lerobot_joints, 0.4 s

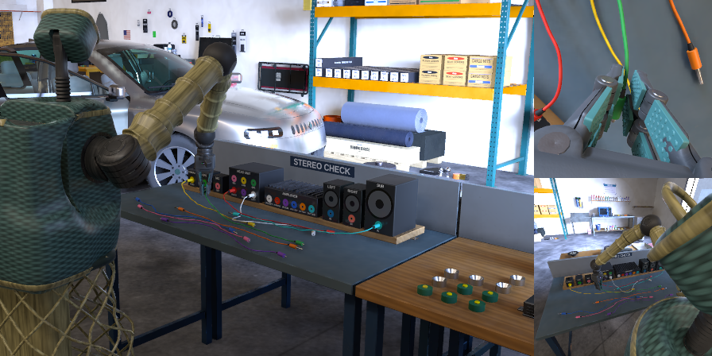R joints 126 6 33 95 -42 -47 18, 760 7 77, -1 -1 -100, -51 86 0, 11. Torso joints 669. Camera -1291 -1556 711, 83 51 -22, 53 -85 1
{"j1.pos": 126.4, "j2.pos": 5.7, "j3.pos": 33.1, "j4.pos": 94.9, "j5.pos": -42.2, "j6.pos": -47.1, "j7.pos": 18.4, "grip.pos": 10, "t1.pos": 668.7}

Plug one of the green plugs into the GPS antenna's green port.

{"j1.pos": 123.7, "j2.pos": -1.1, "j3.pos": 33.0, "j4.pos": 84.2, "j5.pos": -35.8, "j6.pos": -50.1, "j7.pos": 31.7, "grip.pos": 0, "t1.pos": 668.2}
